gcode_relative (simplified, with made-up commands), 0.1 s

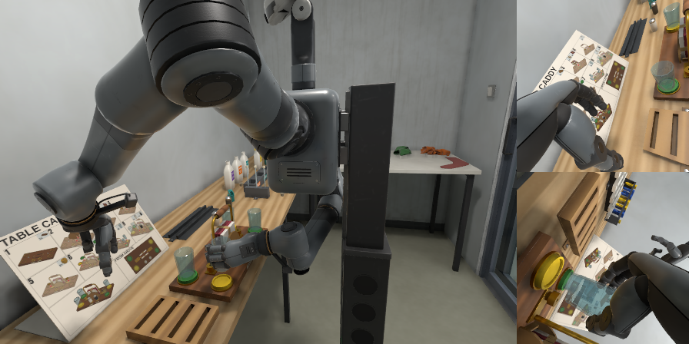R 276 134 125, 82 -49 -30, 52 85 2, 45, tips 17 14 124, 26 76 125, 6 76 124, -15 76 121. L 439 349 229, 0 0 -100, -71 71 0, 72, tips 17 -2 123, 28 -90 125, 6 -91 124, -13 -40 66. Base. Camera -45 722 545, 30 -91 -27, -95 -29 -6

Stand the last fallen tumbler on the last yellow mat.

T1 G91 G1 X0.8 Y1.4 Z-6.8 A-0.3 B0.1 C-0.1 S30.5
T2 G91 G1 X0.0 Y0.0 Z0.0 A0.0 B0.0 C0.0 S72.6
